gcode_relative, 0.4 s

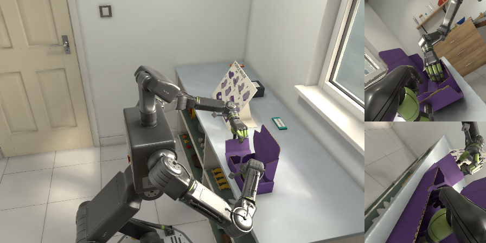R 484 -22 778, 24 1 -97, 4 100 2, 73, tips 14 3 124, 21 90 126, 4 91 125, -13 92 121, -27 94 108. L 514 172 851, -2 -55 -84, 0 84 -55, 30, tips 16 -16 107, 16 -78 108, 6 -43 74, -10 -40 66, -21 -39 60. Base. Camera -123 -1035 1905, 22 80 -56, 97 -25 1

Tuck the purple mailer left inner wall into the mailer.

T1 G91 G1 X0.0 Y0.0 Z0.0 A0.0 B0.0 C0.0 S73.1
T2 G91 G1 X-0.8 Y-31.9 Z22.3 A-7.7 B-0.1 C0.1 S28.5
T2 M100 (thumb) 1.1 -0.8 -0.9
